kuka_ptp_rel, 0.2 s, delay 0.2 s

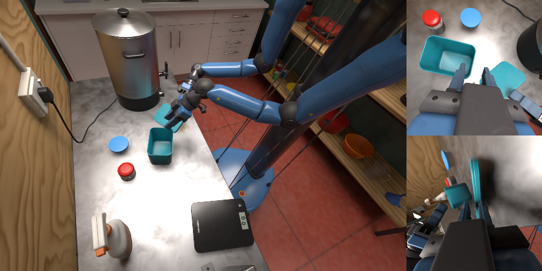R joints 30 -9 86 63 -66 -1, 476 -232 68, 66 56 -50, -38 -32 -87, 22. L joints -40 16 80 -18 -64 27, 561 -111 133, 59 -13 -80, -27 -96 -4, 41. Torso joints 845. Camera 695 388 759, -32 -50 -81, -91 38 13

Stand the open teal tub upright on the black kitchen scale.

R: PTP_REL {A1 0.74, A2 0.67, A3 -3.09, A4 0.94, A5 0.43, A6 -2.72}
L: PTP_REL {A1 1.13, A2 1.16, A3 -4.33, A4 1.30, A5 3.76, A6 -2.34}
